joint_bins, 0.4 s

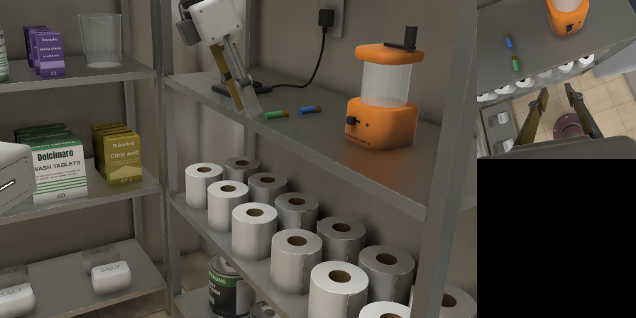R joints -44 23 113 -13 21 -161, 438 371 71, 34 21 -92, 59 -81 3, 41. Camera 643 -407 280, -25 90 -36, 96 27 1

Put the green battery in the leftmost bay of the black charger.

108 152 97 116 117 146 73
